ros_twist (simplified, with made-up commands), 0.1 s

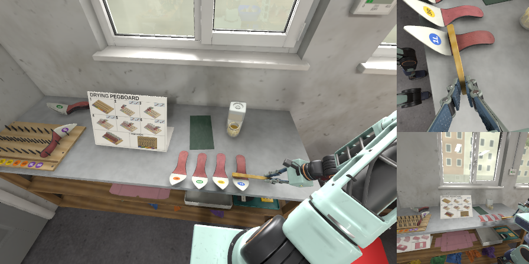R 369 -154 39, 23 44 -87, 97 -3 24, 13. Base. Head 6 49. Camera -2 144 757, 66 7 -75, 10 -99 0

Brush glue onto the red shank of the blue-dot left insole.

twist: {linear: {x: -0.005, y: -0.083, z: -0.004}, angular: {x: -0.04, y: 0.01, z: -0.01}}
gripper: {position: 0.009}
cmd_vel: {linear: {x: 0.000, y: 0.000}, angular: {z: 0.00}}
head: {pan: 0.00, tilt: 0.00}
